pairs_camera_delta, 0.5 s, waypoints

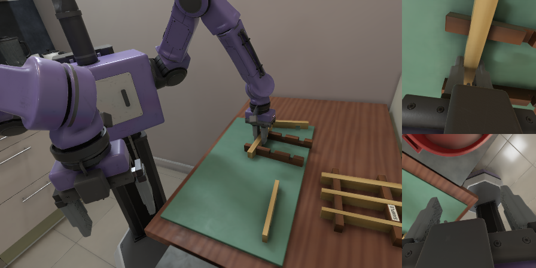R -135 132 369, 15 84 52, -94 28 -18, 94. L 224 19 842, 16 84 53, 80 21 -57, 18. Base. Camera 520, -14 -85 -52

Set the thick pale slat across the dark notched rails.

R: position x=+5 y=-1 z=+1 rotation rx=+0.0 ry=-0.2 rz=+0.3 | L: position x=+4 y=+1 z=+1 rotation rx=-0.1 ry=-0.2 rz=+0.4 grip=-18 | base forward=+0 left=+0 turn_left=+0.0
